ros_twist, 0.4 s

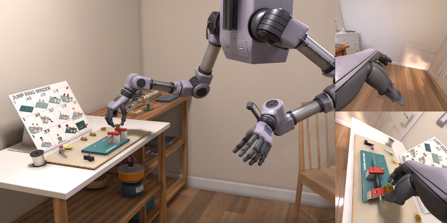R 504 -382 98, 0 -1 -100, 98 18 0, 31, tips 15 24 124, 23 70 125, 5 70 125, -11 40 66, -27 38 59. L 243 364 164, 72 -6 -69, -24 -95 -17, 96, tips 15 12 123, 26 -105 124, 5 -106 125, -16 -106 122, -40 -102 103. Base. Camera 855 1495 619, -30 -92 -24, -95 31 -2

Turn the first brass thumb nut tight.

right_twist: {linear: {x: -0.001, y: -0.002, z: 0.000}, angular: {x: -0.01, y: 0.01, z: 2.05}}
right_gripper: {position: 0.031}
right_thumb: {thumb_x: 0.000, thumb_y: 0.000, thumb_z: 0.000}
right_index: {index_x: 0.000, index_y: 0.000, index_z: 0.000}
right_middle: {middle_x: 0.000, middle_y: 0.000, middle_z: 0.000}
right_ring: {ring_x: 0.000, ring_y: 0.000, ring_z: 0.000}
right_little: {little_x: 0.000, little_y: 0.000, little_z: 0.000}
left_twist: {linear: {x: 0.000, y: 0.000, z: 0.000}, angular: {x: 0.00, y: 0.00, z: 0.00}}
left_gripper: {position: 0.096}
left_thumb: {thumb_x: 0.000, thumb_y: 0.000, thumb_z: 0.000}
left_index: {index_x: 0.000, index_y: 0.000, index_z: 0.000}
left_middle: {middle_x: 0.000, middle_y: 0.000, middle_z: 0.000}
left_ring: {ring_x: 0.000, ring_y: 0.000, ring_z: 0.000}
left_little: {little_x: 0.000, little_y: 0.000, little_z: 0.000}
cmd_vel: {linear: {x: 0.000, y: 0.000}, angular: {z: 0.000}}
